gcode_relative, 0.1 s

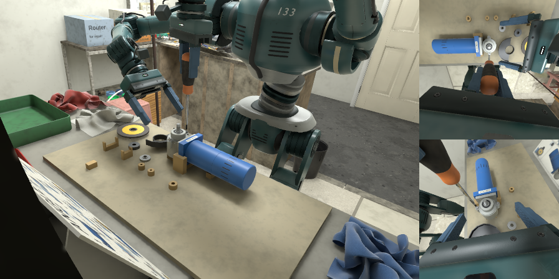R 397 -108 136, -1 77 -64, 100 2 0, 110. L 356 -60 252, 0 0 -100, -24 -97 0, 29. Base. Camera 875 406 438, -71 -52 -47, -62 78 7

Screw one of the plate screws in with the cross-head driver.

T2 G91 G1 X0.0 Y0.0 Z0.0 A0.0 B0.0 C11.6 S0.0
